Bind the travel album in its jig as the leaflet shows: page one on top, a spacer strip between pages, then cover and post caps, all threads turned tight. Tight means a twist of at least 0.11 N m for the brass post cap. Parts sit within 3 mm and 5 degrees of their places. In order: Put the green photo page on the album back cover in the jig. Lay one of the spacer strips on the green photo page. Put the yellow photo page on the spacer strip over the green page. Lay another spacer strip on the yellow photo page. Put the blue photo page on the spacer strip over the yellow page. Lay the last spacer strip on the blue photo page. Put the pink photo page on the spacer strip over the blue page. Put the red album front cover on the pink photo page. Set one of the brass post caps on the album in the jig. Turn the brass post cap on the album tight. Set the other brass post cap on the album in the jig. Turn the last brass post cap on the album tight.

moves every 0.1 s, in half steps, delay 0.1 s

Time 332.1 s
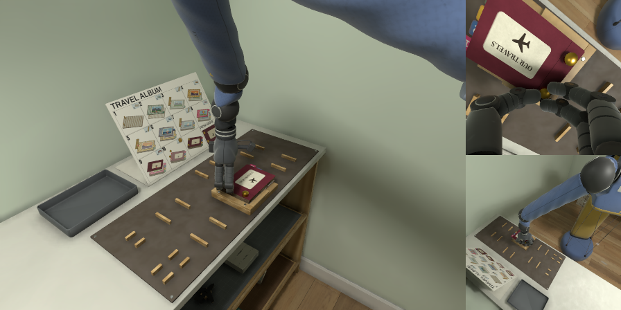C532 R497649442500600500471500404003t500485658i515516661m485505658e482478371

R499498502500606500500e549470547
R499500502502606501500
R500500500502606501500i500488493m500500501
R500500500499606502500
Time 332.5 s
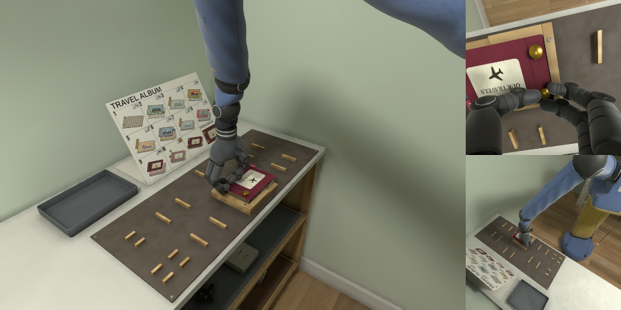C532 R498649442501600500411501455003t500484658i515515661m485505658e492470379

R500500500499606502500
R502500501500598500500
R500500500502576501500e511510517
R499500502502554501500e484520497
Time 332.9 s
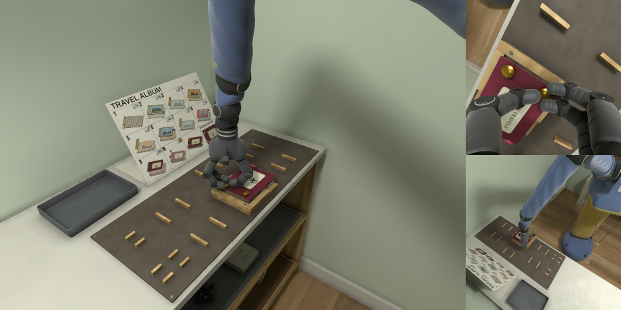C532 R498649442500600500403500522003t500484658i515514661m485505658e500465385

R497500501500538500500
R499500502500524500500
hold
hold
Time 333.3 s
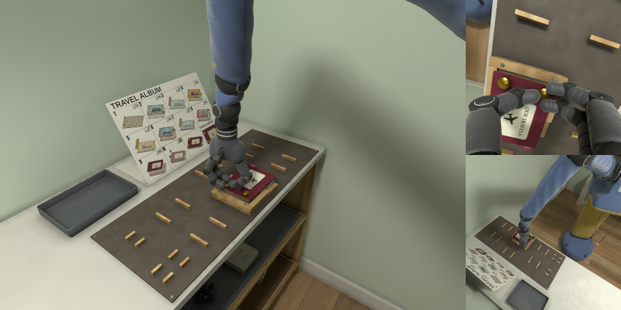C532 R498649442501600499409501541004t500483658i515513661m485506658e500466385

R501502503502516501500
R501502503502532501500
R501500503502534501500i500489492m500500502
R501500503500528500500
